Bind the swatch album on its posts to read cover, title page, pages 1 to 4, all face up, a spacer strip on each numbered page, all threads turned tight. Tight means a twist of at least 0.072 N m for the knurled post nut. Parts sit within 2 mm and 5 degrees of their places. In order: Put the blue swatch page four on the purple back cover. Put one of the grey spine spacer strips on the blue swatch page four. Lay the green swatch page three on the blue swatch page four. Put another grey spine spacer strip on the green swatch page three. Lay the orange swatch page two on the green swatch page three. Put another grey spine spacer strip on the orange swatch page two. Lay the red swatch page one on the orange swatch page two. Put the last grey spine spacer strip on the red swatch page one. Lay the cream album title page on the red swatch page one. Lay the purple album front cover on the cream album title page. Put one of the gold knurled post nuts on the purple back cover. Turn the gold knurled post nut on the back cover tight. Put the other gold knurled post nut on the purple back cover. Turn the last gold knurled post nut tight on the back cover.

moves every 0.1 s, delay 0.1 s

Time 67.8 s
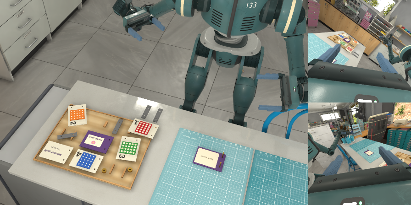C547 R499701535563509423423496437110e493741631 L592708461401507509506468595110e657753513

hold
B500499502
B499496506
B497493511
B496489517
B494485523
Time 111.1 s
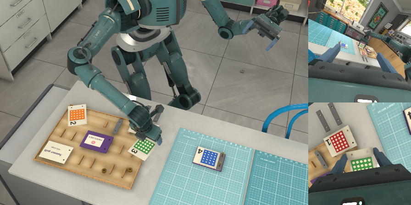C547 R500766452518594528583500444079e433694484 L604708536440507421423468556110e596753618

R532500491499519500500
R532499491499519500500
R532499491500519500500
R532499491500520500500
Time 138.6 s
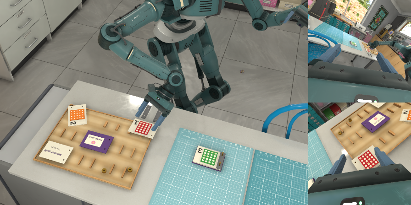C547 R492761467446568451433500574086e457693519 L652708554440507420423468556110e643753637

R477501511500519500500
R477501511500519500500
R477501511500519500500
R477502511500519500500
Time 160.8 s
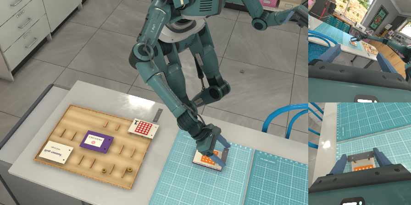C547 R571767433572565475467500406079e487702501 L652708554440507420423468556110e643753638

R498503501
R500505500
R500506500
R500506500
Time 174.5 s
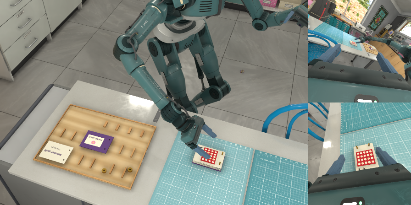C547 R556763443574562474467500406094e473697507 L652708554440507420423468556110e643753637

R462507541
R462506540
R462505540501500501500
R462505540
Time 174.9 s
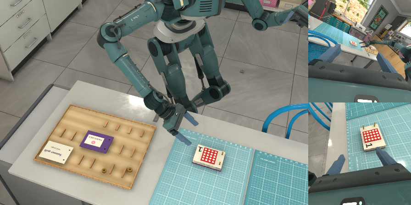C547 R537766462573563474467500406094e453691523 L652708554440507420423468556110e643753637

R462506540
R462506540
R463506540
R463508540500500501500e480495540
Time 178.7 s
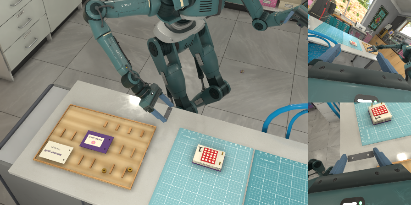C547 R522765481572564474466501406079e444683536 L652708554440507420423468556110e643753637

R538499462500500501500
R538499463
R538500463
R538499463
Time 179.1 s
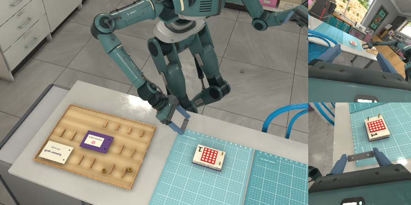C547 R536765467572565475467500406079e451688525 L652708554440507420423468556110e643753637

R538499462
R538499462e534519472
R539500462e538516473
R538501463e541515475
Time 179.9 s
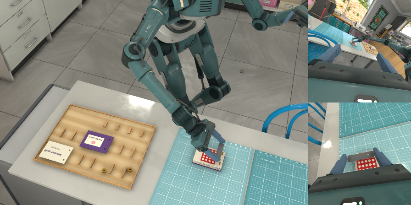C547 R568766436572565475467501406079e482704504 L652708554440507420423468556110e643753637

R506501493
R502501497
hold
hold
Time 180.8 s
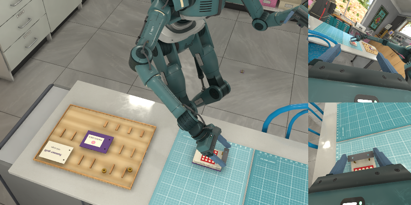C547 R570766433572565474467500406079e486706502 L652708554440507420423468556110e643753637

R495500502
R498503501
R499505500
R500507500
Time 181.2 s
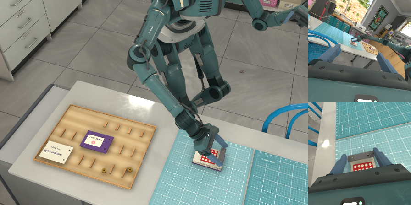C547 R569767434571566475467499406079e485705503 L652708554440507420423468556110e643753637

R500507500
R500506500
R500504500
hold
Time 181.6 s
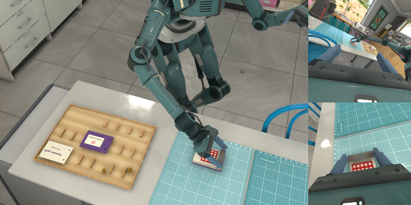C547 R569770433571566475467499406079e486707503 L652708554440507420423468556110e643753637

hold
hold
R500502500
R500504500
R500504500
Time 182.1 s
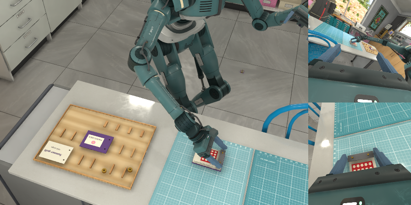C547 R569770434571566475467500406079e486707503 L652708554440507420423468556110e643753637

R500503500500500500512
R500502500
hold
hold
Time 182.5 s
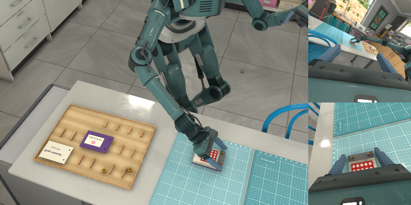C547 R569772434571566475467500406090e486708503 L652708554440507420423468556110e643753637

hold
hold
R499495500
R497487501
R495476501
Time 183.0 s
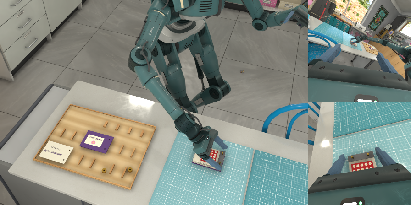C547 R568769434571566475467500406091e485707503 L652708554440507420423468556110e643753637

R495469502
R495470502
R496477502
R498487501
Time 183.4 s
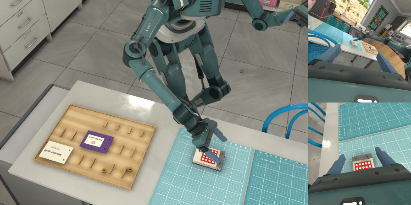C547 R566759434571566474467499406091e481702503 L652708554440507420423468556110e643753637

R499493500
hold
hold
hold
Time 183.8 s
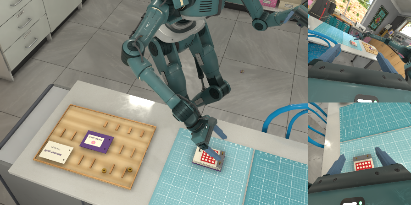C547 R566756435571566475467499406091e479700504 L652708554440507420423468556110e643753637

B500498500
B501494499
B503488497
B504481495
B505474494
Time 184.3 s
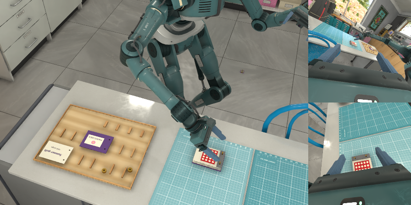C547 R564756433571566474466499406091e478700502 L651708552439507421423468556110e642753635

B505470493
B506467492
B507465492
B507465492
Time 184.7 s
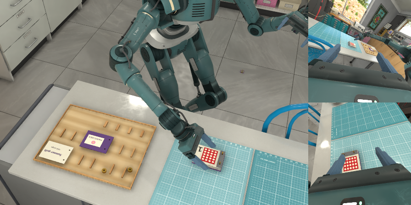C547 R552756423570566473465499406091e467700494 L641708541438507422424468557110e634753624

B506466492
B506468492
B506472493
B505477494
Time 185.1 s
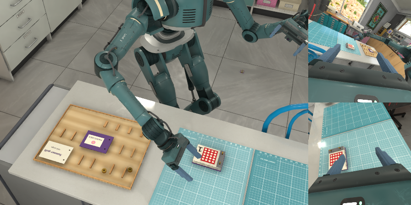C547 R537756411570566471462499407091e455700485 L630708527436507423426468559110e625753610

B503482496
B502488497
hold
hold
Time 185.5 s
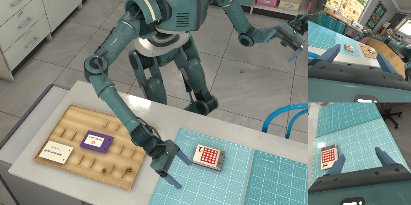C547 R529756405569566470461500408091e447700480 L623708519435507424427469560110e619753603

hold
hold
hold
hold
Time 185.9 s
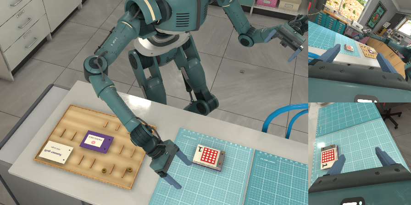C547 R529756405569566470461500408091e447700480 L623708519435507424427468560110e619753603

hold
R494501502500500500503
R486501504
R474502508500499501500
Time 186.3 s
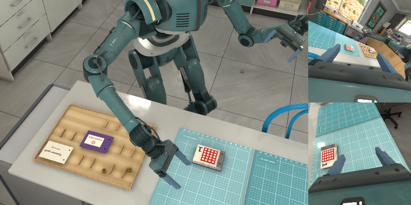C547 R528756406569566470461500408091e447700480 L623708519435507424427468560110e619753603

R464502511
R456503514501499501500
R451504516501499501500
R450504516501498501500
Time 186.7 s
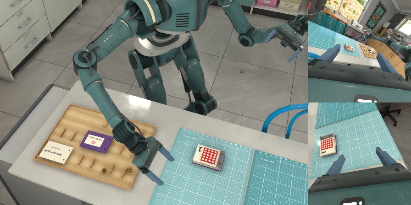C547 R511757410569567471462499407094e437698486 L623708519435507424427468560110e619753603

R449504515501498502500
R450503515
R450503516500499501500
R450503516500498501500
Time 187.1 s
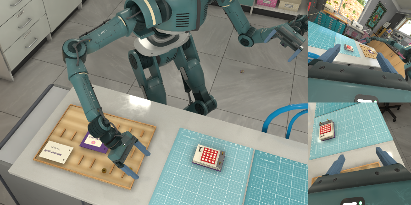C547 R487759417568569473464499407094e425692497 L623708519435507424427468560110e619753603

R450504516501498502500
R450504515
R450504515501499501500
R449504516501499501500
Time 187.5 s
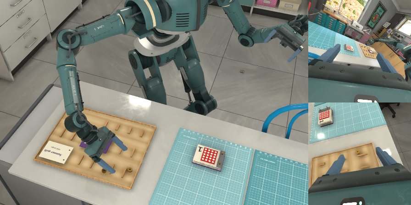C547 R466761424567570475466500406094e420687503 L623708519435507424427468560110e619753603

R449504516500499502500
R449503516500498502500
R450503516
R450504515501499501500
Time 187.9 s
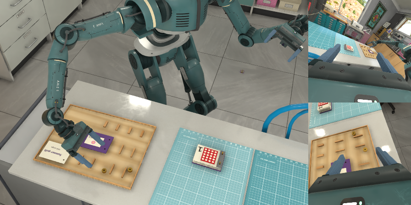C547 R446762430566572477468499405094e418685506 L623708519435507424427468560110e619753603

R450505515501499502500
R451507515500498502500
R455508515
R463508512501499501500
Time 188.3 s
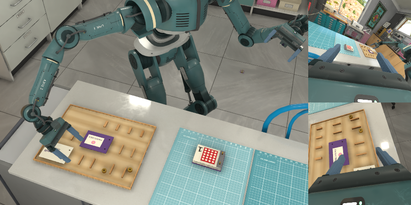C547 R425765436565573478469499405094e418686506 L623708519435507424427468560110e619753603

R473507508501499502500
R484505504
R492502502
R497501501
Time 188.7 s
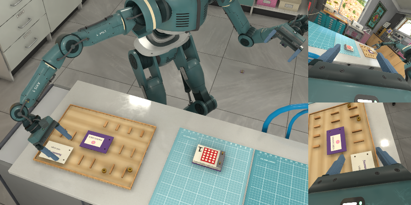C547 R415768439564574480470500405094e421691502 L623708519435507424427468560110e619753603

hold
hold
hold
R501506500500500500492
R501512499
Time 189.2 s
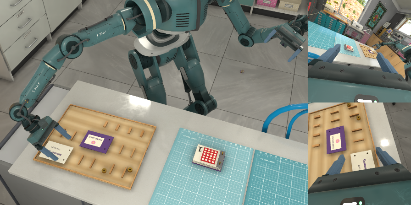C547 R414768439564574480470500405093e421692501 L623708519435507424427468560110e619753603

R501518499
R501519499499501500500
R501515500
R500508500500500500500
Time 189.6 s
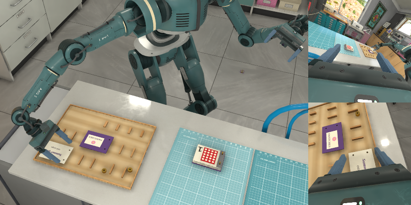C547 R415774439564574479470500405086e424696499 L623708519435507424427468560110e619753603

hold
R500501500
hold
R500500500500500500486
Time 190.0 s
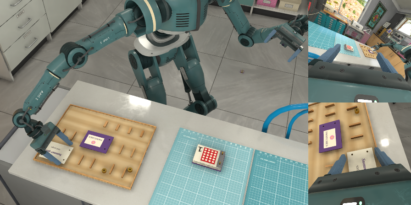C547 R414776439564574479469500405086e425699498 L623708519435507424427468560110e619753603

hold
hold
hold
hold
R500500500500500500493
R500500500500500500504
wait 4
R500493500
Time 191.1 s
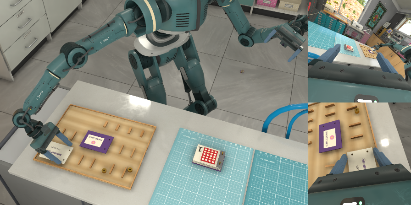C547 R414776439564574479469500405079e425699498 L623708519435507424427468560110e619753603

R501485501
R505475501500501500500
R514469501501501500500e479469527
R531477500e481474530
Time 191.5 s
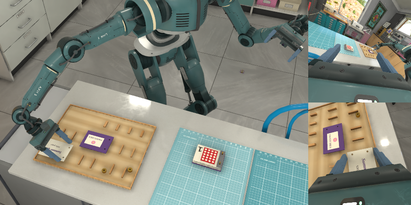C547 R416771439564574479469500405079e421692501 L623708519435507424427468560110e619753603

R547490499
R555498498
R557500498
R556500499
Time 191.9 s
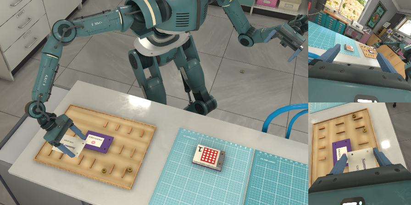C547 R433764439563574479469500405079e415683512 L623708519435507424427469560110e619753603

R557501499
R556501498500501500500
R556500498
R556500499
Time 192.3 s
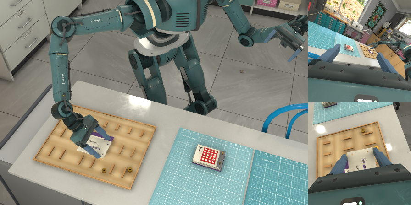C547 R460764438563574478468499405079e416680511 L623708519435507424427468560110e619753603

R556500499
R555501498
R556501498501501500500
R556500498
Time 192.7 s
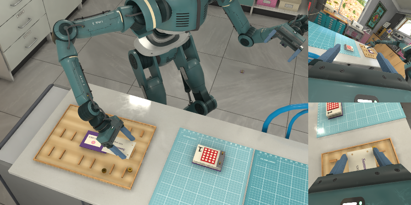C547 R481764438563574478468499405079e418682507 L623708519435507424427468560110e619753603

R556500498
R556500498
R556501498500501500500
R555500498
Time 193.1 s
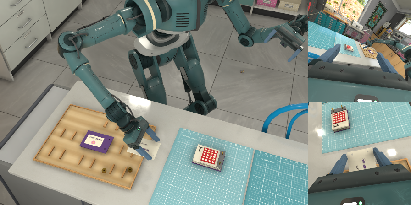C547 R505764438563574478468500405079e423690499 L623708519435507424427468560110e619753603

R555500498
R556500497500501500500
R555501497e533520476
R556502498
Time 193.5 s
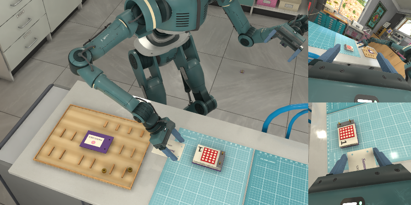C547 R532763437564574478467500406079e438704487 L623708519435507424427468560110e619753603

R554503498
R545505499500501500500
R534504499
R521503500
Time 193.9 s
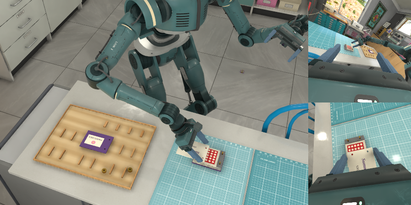C547 R552764437563574478467500406079e450709480 L623708519435507424427468560110e619753603

R511502500
R504501500
R501500500
hold
